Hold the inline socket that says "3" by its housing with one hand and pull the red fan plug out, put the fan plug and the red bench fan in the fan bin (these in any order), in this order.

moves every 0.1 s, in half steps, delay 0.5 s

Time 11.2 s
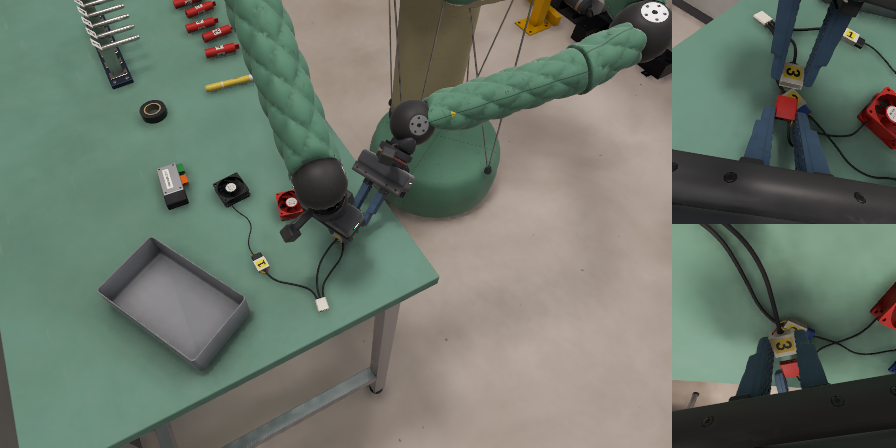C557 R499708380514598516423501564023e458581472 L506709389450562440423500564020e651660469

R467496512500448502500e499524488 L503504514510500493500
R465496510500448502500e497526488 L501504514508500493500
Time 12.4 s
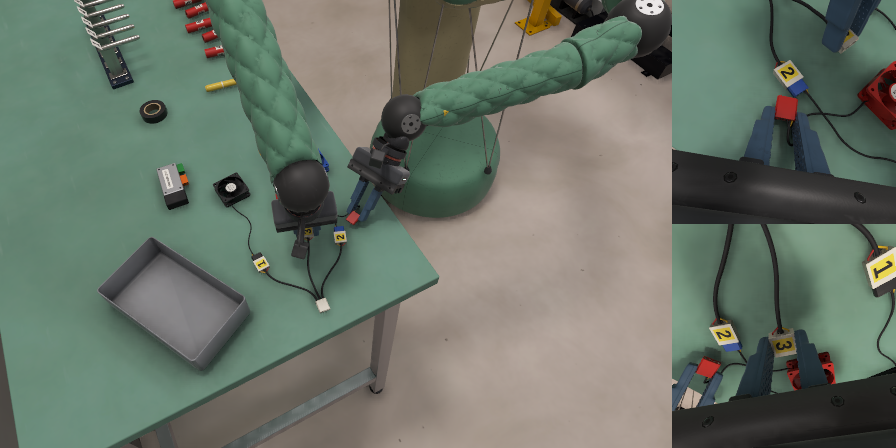C557 R480710382494598520404500473023e450588475 L506714394458575450423500564020e646655468

R502502504500500500515 L500498504502500498513
hold
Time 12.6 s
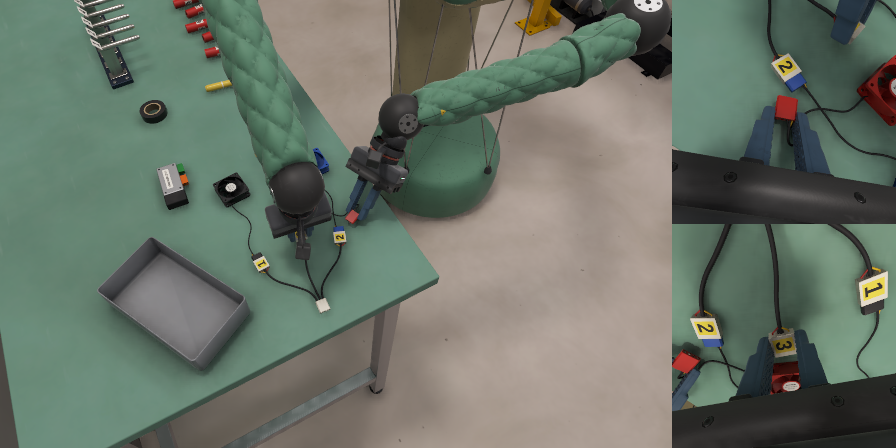C557 R477712382492598520408500461023e450590475 L506714396460578452423500564020e645654468

hold
hold
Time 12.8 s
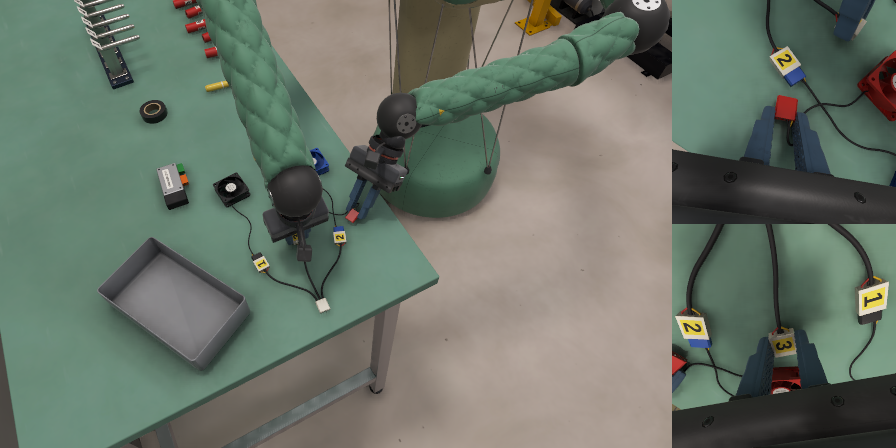C557 R476715382491598519409500458023e449591475 L506715396461580454423500564020e644654468

hold
hold
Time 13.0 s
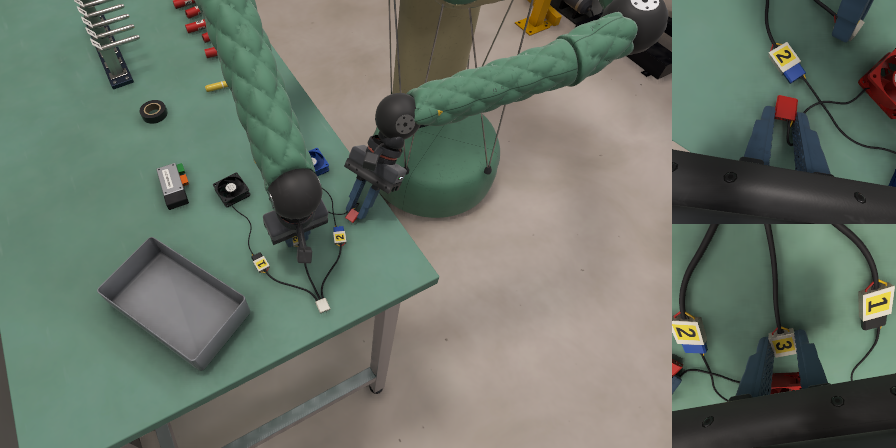C557 R476716382491598519409500458023e449591474 L506715397462581455423500564020e644654468

hold
hold
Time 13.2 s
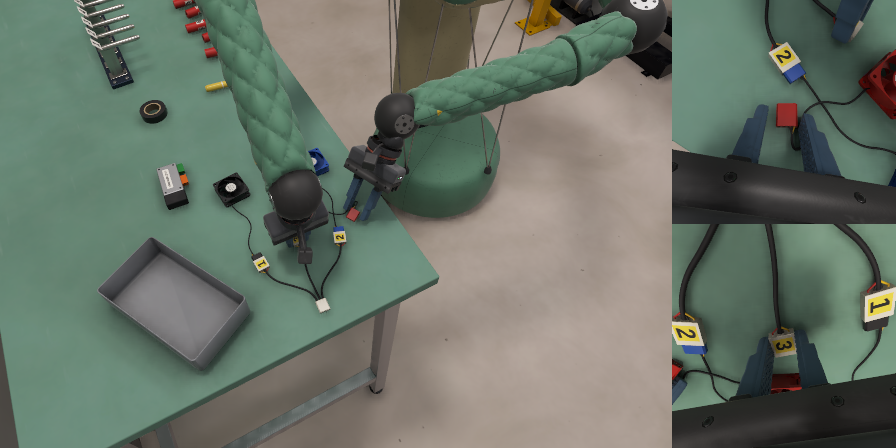C557 R476716382491598519409500458035e450591474 L506715397462581455423500564033e644653469

L502496504
hold
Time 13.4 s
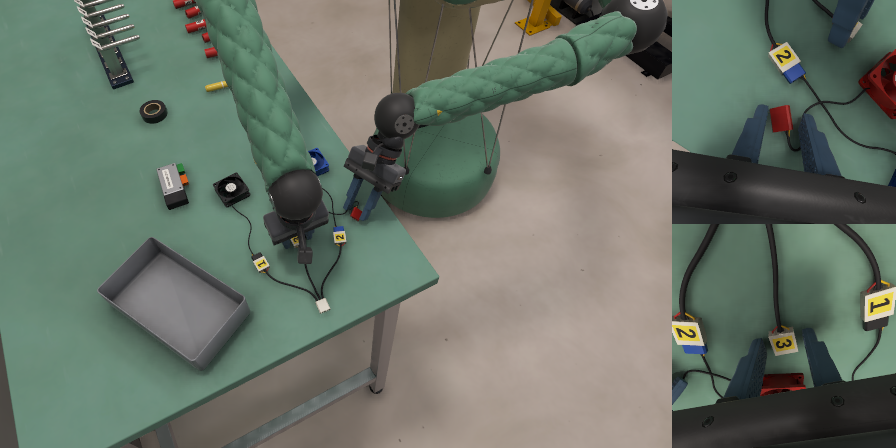C557 R476716382491598519409500458038e450591474 L506715397462581455423500564033e644653468

R500492502 L502492506
R502482500 L507484510
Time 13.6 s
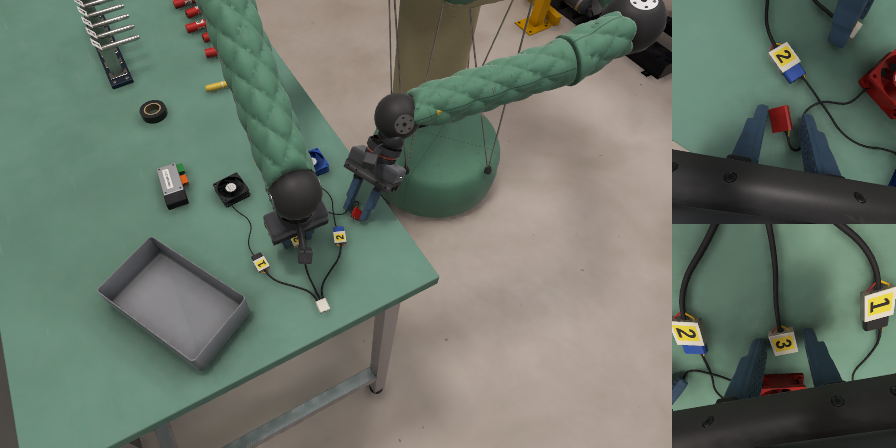C557 R476716382491598519409500458038e450591474 L506715397462581455423500564033e644653468

R504468500498500500500 L515470517
R504452502496502500500 L528452528
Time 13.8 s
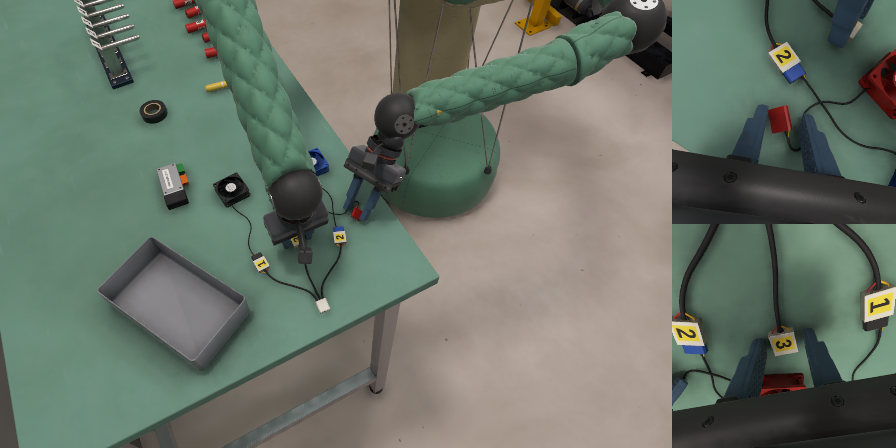C557 R476716382491598519409500458038e450591474 L506715397462581455423500564033e644654468

R501448512492504499540 L541440535
R496460534484508495500 L553436534e550470495
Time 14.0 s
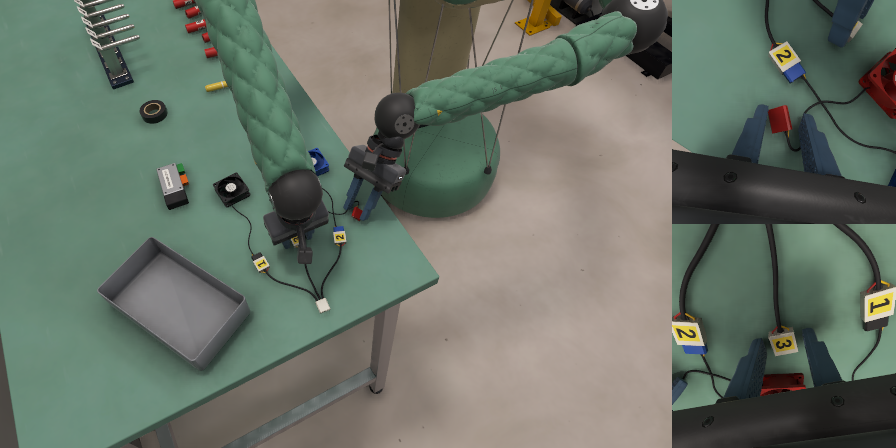C557 R476716382491598519409500458038e450591474 L506715397462581455423500564033e644653468

R491478547477510492500e433528569 L556444530e552472496
R491490545477510492500e436540565 L548456523
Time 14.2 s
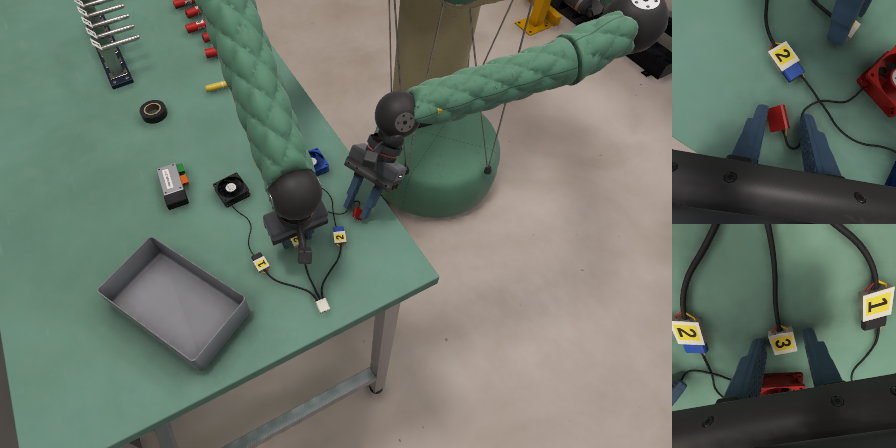C557 R476714382491598519409500458038e449590475 L506713398462581455423500564033e646652468

R493498539482508495500e453536549 L537468517
R495500536484508495500e461532545 L537472513
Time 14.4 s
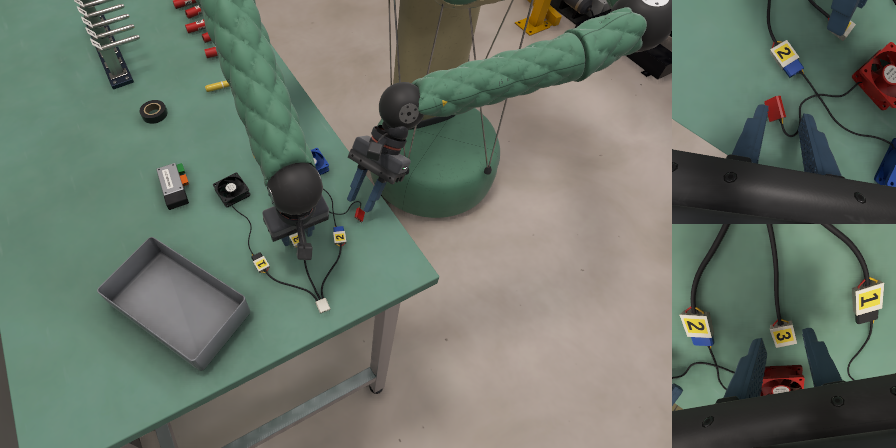C557 R476709382492598517409500459038e446588479 L510708401462581455423500564033e652649467

R496498534484508495500e471516540 L541472513
R497496538484508495500e483492537 L543468517
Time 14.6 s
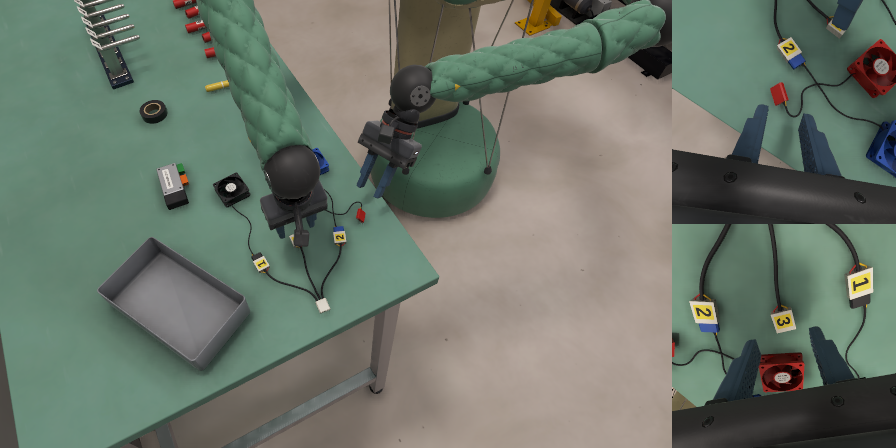C557 R476706386495599510408499462072e438590489 L516701405462581454423500564033e660645467

R495494540483508493500e494470532 L550462521
R495492542481510493500e502458528 L550460523
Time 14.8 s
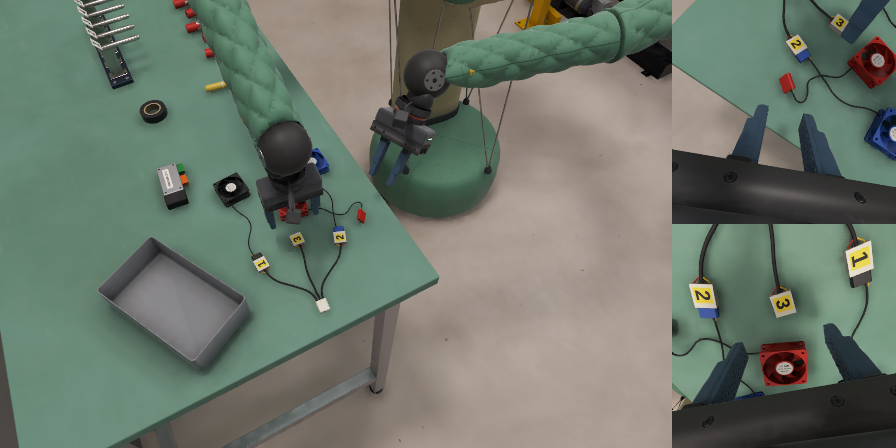C557 R475706390498600502406498465078e431594497 L520697407462581454423500564033e664643467

R495494538482508495500e506458522 L550460521
R494498530486506495500e503478514 L554460522
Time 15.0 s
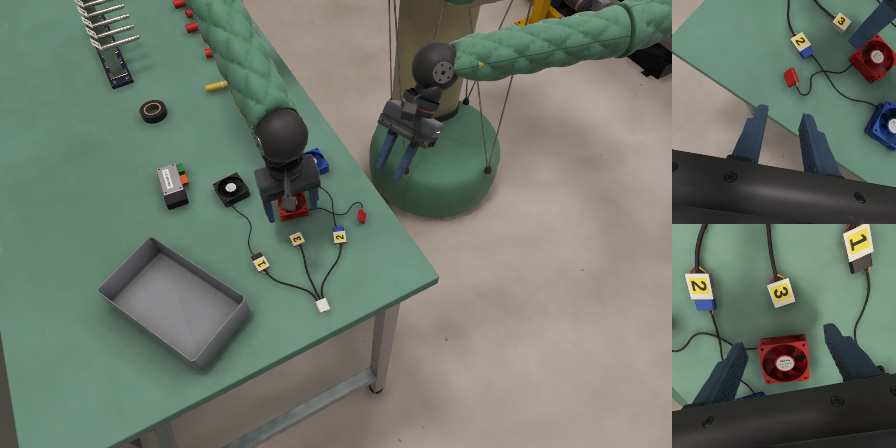C557 R474706393500600496405498468078e427595503 L524694408462581455423500564033e669641467

R496498522492504497500e497500508 L552462520
R499498512496502498500 L535472514
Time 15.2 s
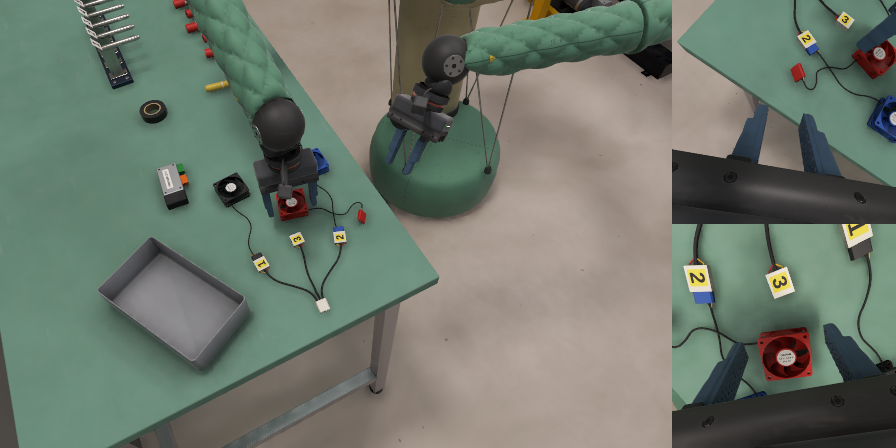C557 R474707397502599489404498471078e427590508 L529691410462581455423500564033e675639467

L517484509
R500498504
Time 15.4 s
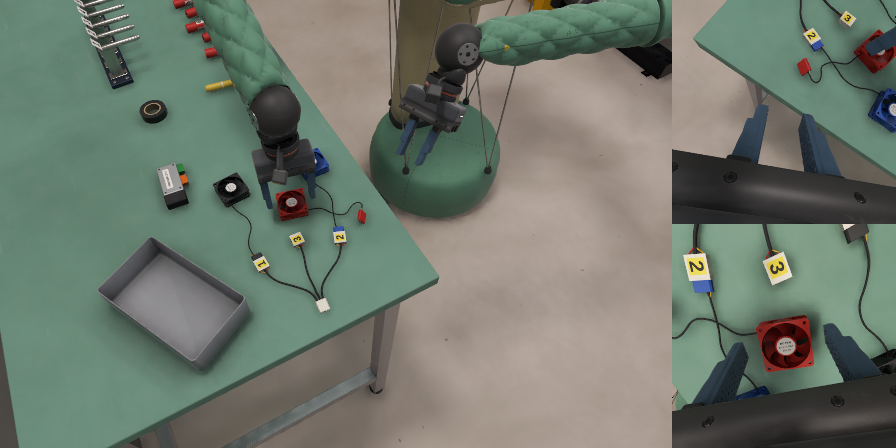C557 R473706402504598482403499475078e428582512 L535687412462581455423500564033e680636468

hold
hold
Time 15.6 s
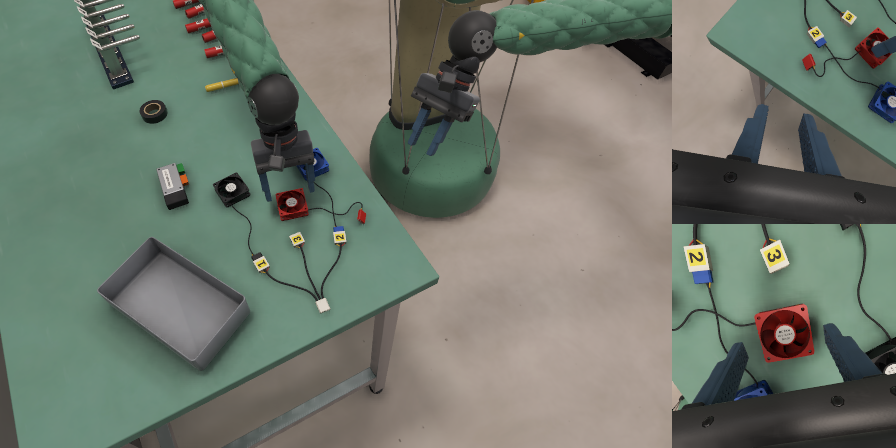C557 R472706405505597477403499477078e428580514 L541683414462581455423500564033e686634469

L502496504
hold
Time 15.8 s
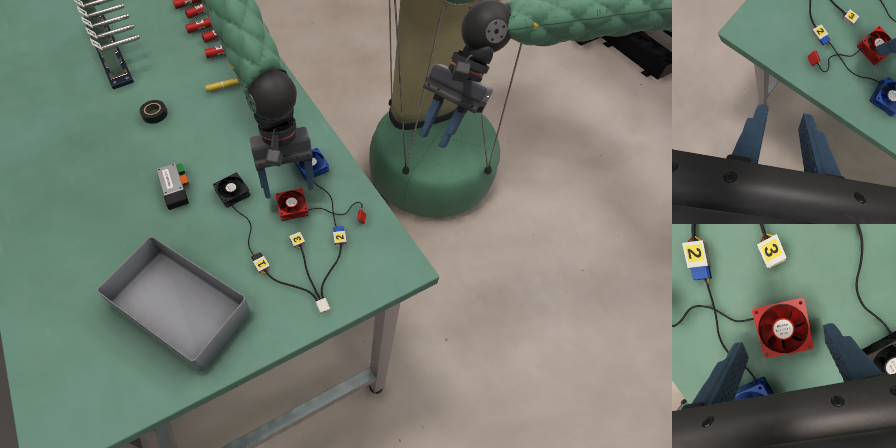C557 R472706405505597476403499477078e428580515 L544680415462581455423500564033e688633470

R502498502
R502504500
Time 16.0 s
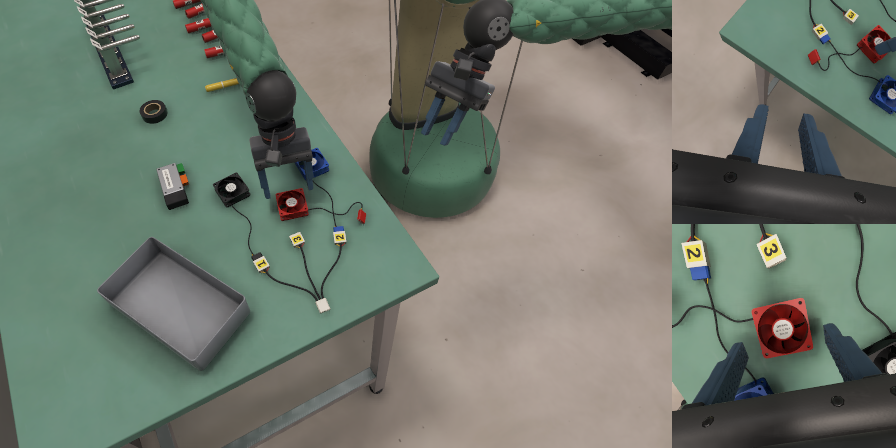C557 R472706405505597476403500477078e428580515 L544680415462581455423500564033e688633470

R502512498
R504524496
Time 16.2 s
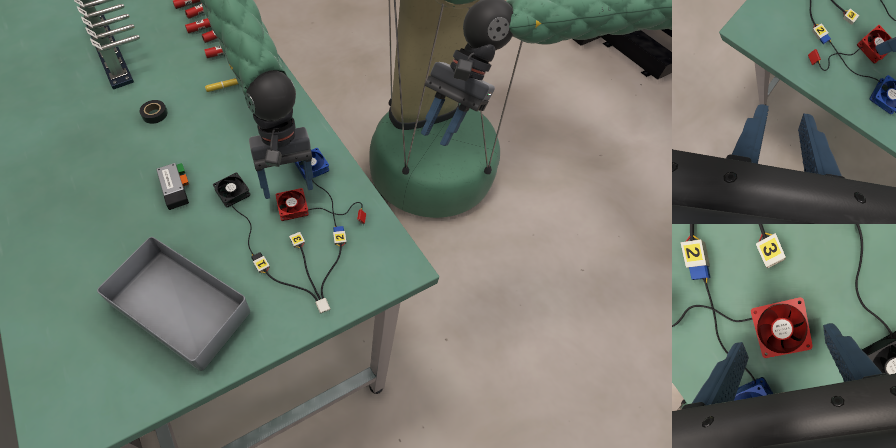C557 R472706405505597476403500477078e428579515 L544680415462581455423500564033e688633470

R504530494
R504526494500500500500
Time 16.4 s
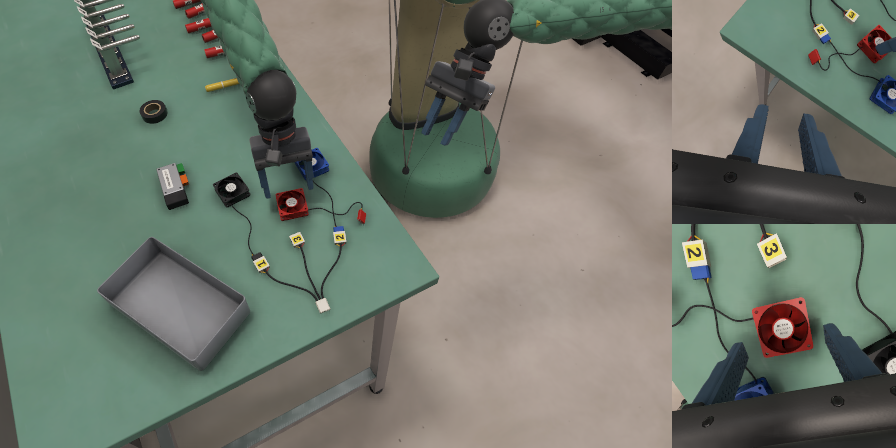C557 R472706405505597476403500477078e428580515 L544680416462581455423500564033e688633470

R504520498e494542476
R502508500
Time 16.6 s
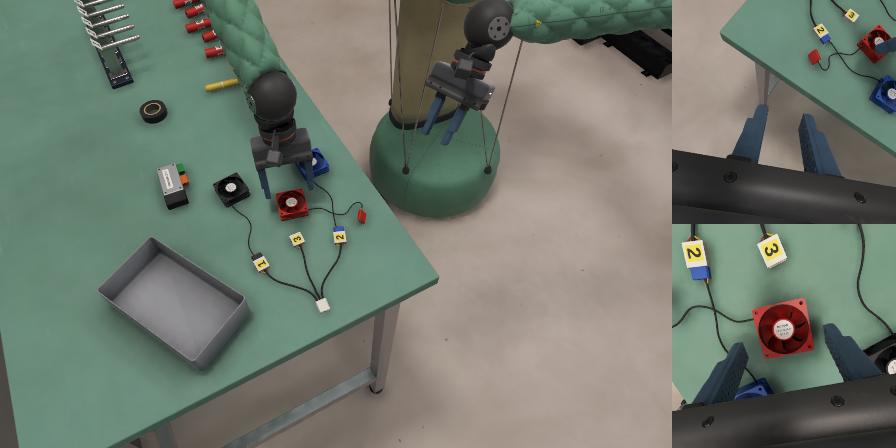C557 R472707405505597476403500477078e427581514 L544680416462581455423500564033e688633470

R502500502
hold
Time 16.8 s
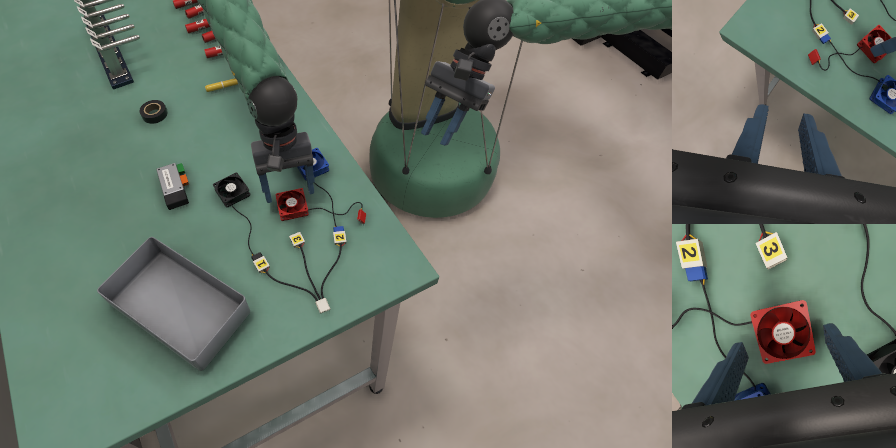C557 R473711404505597476403500477078e427585512 L544680416462581455423500564033e688633470

hold
R502496502500500500460
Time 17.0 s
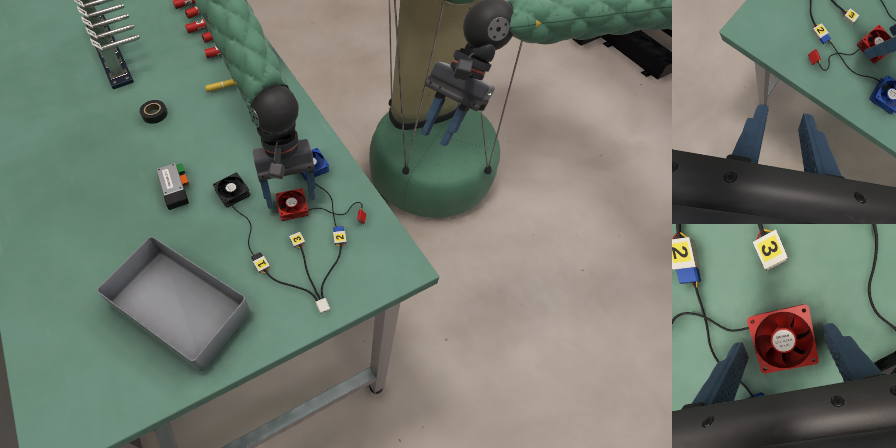C557 R473714403505597476403500477078e426587511 L544680415462581455423500564033e688633470

R502496502500500500460
R500496504500500500460
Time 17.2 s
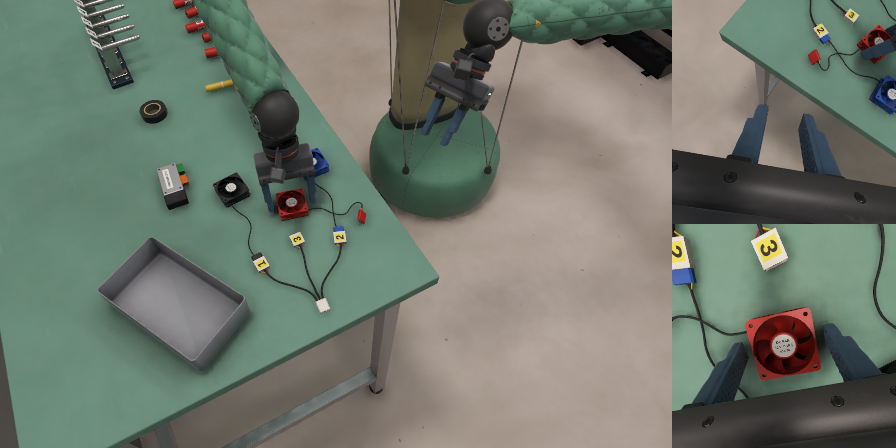C557 R473715403505597476403500477078e426587510 L544680415462581455423500564033e688633470

R500496504500500500490
R502496504500500500490
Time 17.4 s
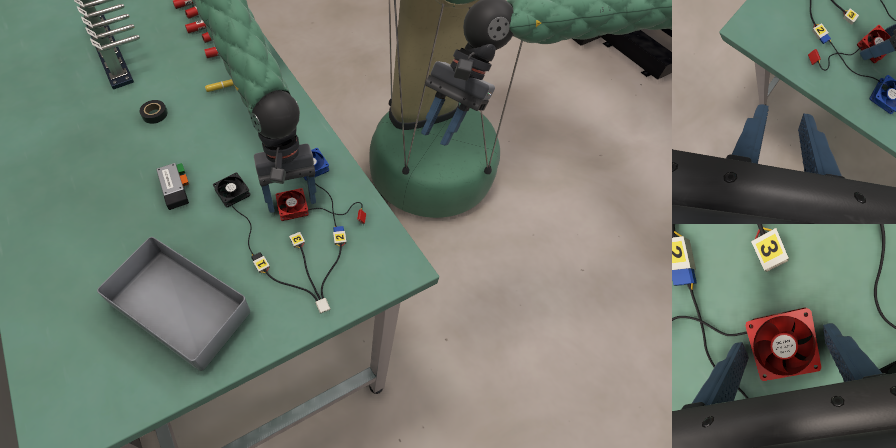C557 R473715403505597476403500477078e426587510 L544680416462581455423500564033e688633470

R502496502500500500490
hold
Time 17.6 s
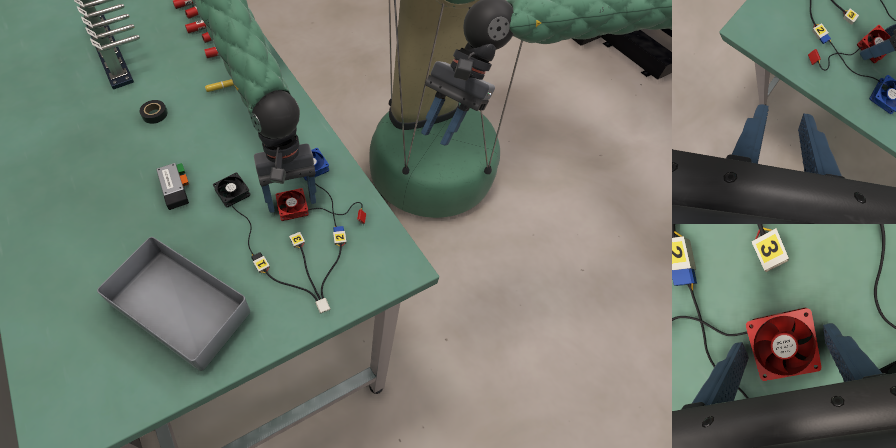C557 R473715403505597476403500477061e426587510 L544680416462581455423500564033e688633470

hold
hold
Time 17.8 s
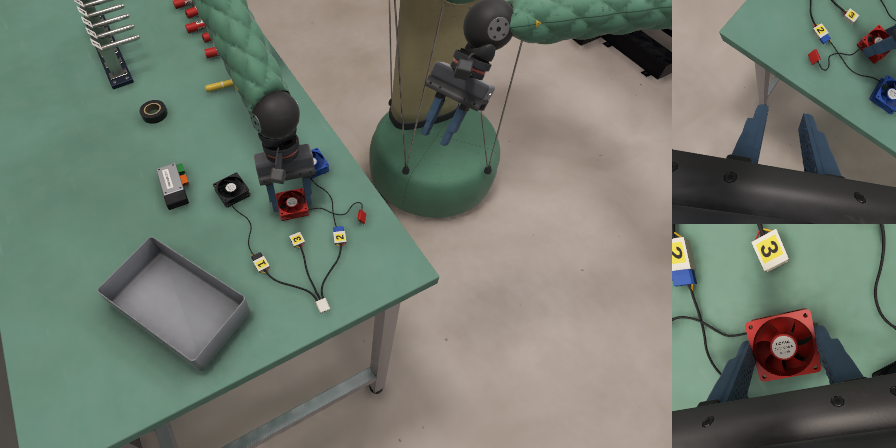C557 R473715403505597477403500477059e426587510 L544680415462581455423500564033e688633470

hold
R502486504
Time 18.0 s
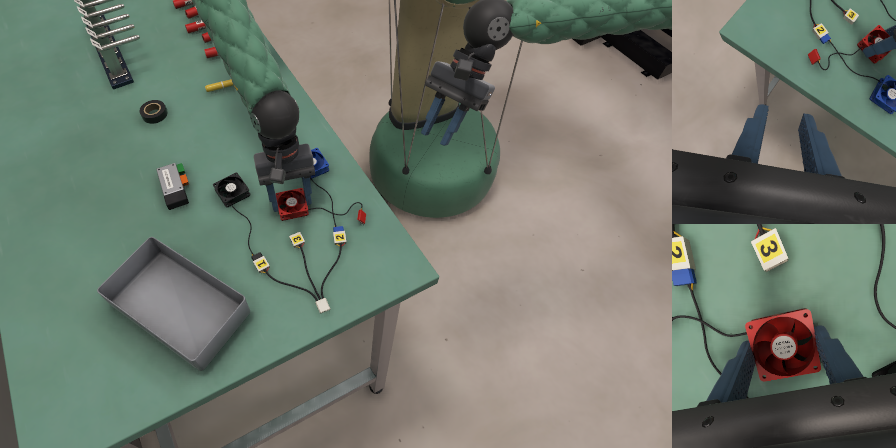C557 R473715403506597477403500477059e426587510 L544680416462581455423500564033e688633470

R502470506
R508446505
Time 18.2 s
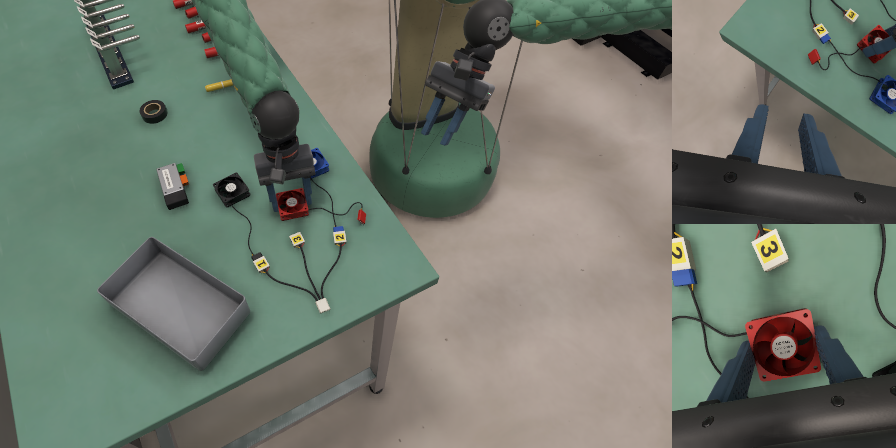C557 R473715403506597477403500477059e426588510 L544680416462581455423500564033e688633470

R517426507e508476505
R526410506e513468507
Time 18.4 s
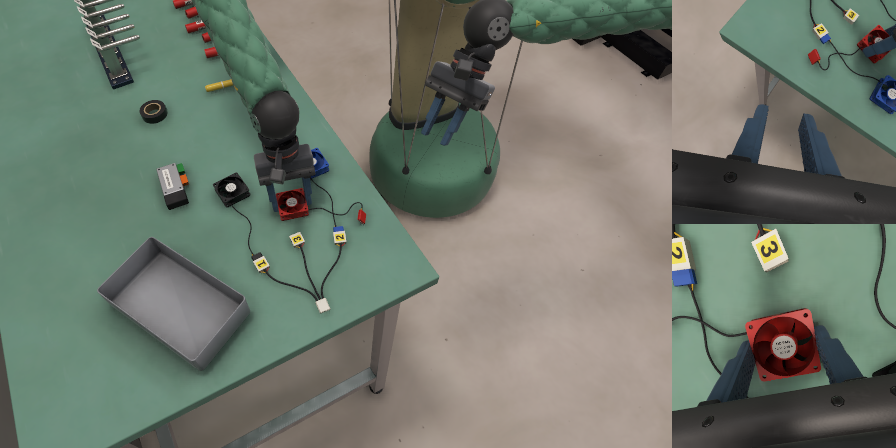C557 R473715403506597477403500477059e426588510 L544680416462581455423500564033e688633470

R532404506e511470509 L502496502
R530402506
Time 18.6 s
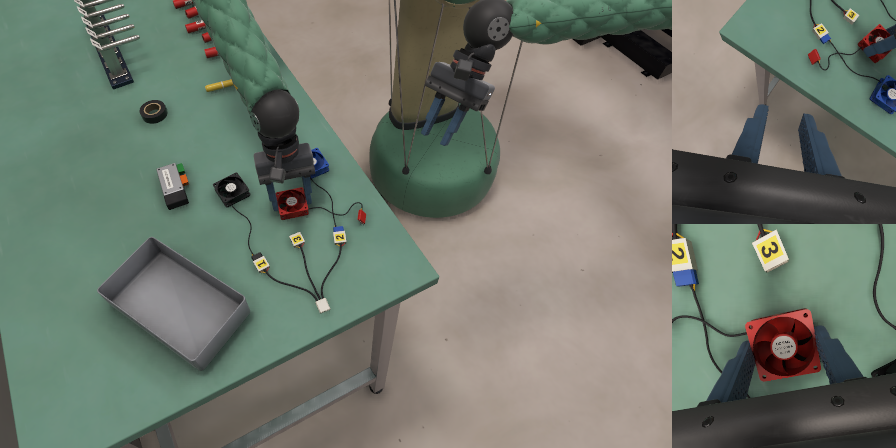C557 R473713403506597477403500477059e427586511 L544680415462581455423500564033e688633470

R522404504
R512400503e507478516
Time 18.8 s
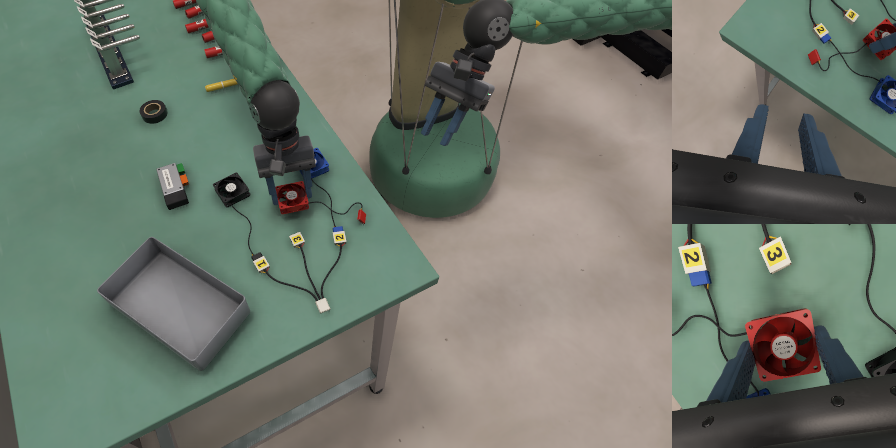C557 R474705403505597477403500477059e428581513 L544680415462581455423500564033e688633470

R502400502e505478518
R496416502
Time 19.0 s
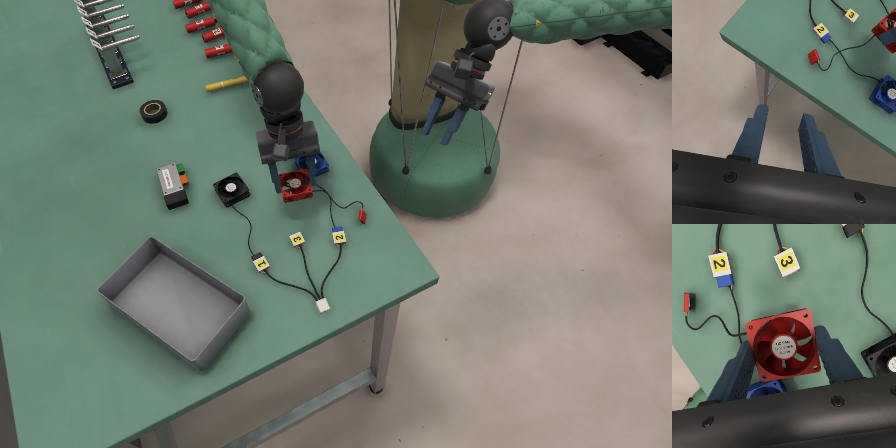C557 R478695404505597477403500477059e430575516 L544680415462581455423500564033e688633470

R494434502
R496462502
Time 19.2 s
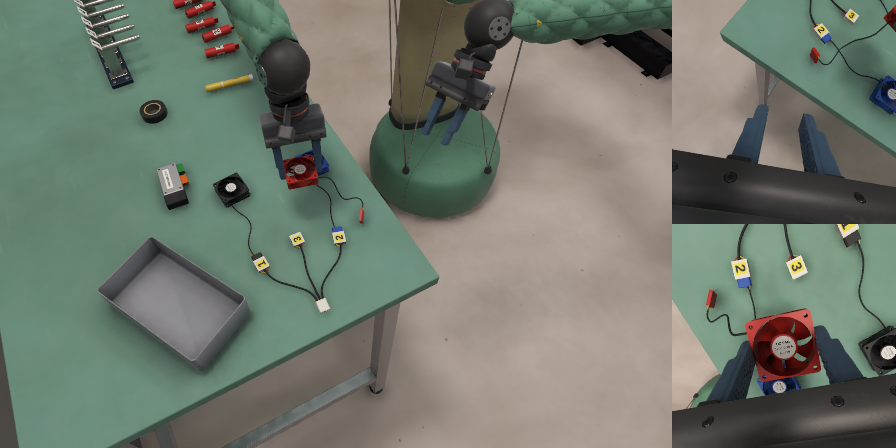C557 R480685404505597477403500477059e430571519 L544680415462581455423500564033e688633470

R498482502
hold
